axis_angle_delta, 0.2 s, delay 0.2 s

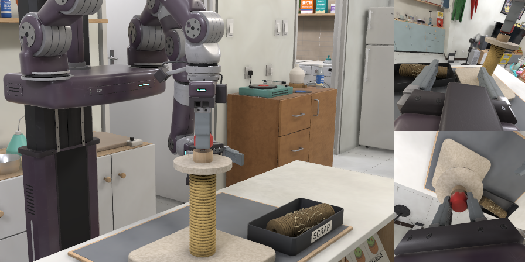R 554 -182 277, 1 0 -100, -53 85 -1, 34. L 466 16 175, 92 -40 -1, -40 -92 1, 90. Base. Camera 1158 -997 508, -59 78 -20, 79 61 0

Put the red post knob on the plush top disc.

right position: -0.1 0.0 -0.2; rotation: 0.02 0.01 -1.00 53.0; gripper: 2.5
left position: 0.0 0.0 0.0
base: 0.0 0.0 0.0
